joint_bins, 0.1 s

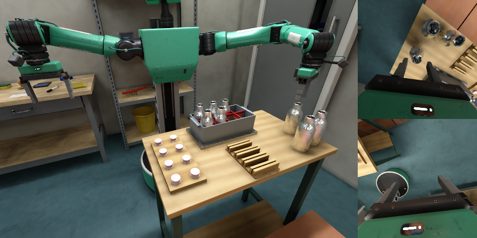R joints 5 105 -1 110 106 -89 19, 440 -535 257, 0 0 -100, 0 -100 0, 110. L joints 106 60 -107 88 -82 86 -129, 624 435 186, 0 0 -100, 41 -91 0, 52. Torso joints 584. Base. Camera 1134 -253 466, -85 23 -48, 29 96 -4

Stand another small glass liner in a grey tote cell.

128 128 128 128 128 128 128 255 125 128 128 128 126 125 128 121 128 128 128 128
